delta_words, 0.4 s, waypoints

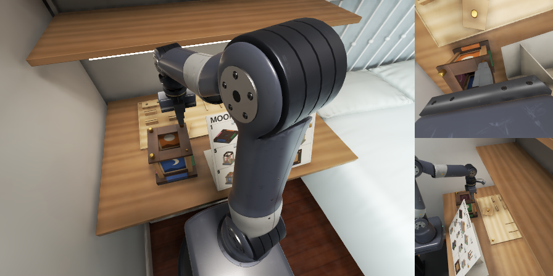R -95 455 422, 0 100 -1, 96 0 28, 0. Base. Camera 655, 0 80 60, 100 0 0

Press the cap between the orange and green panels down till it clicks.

R right 1 down 16 near 1 tipaway 0
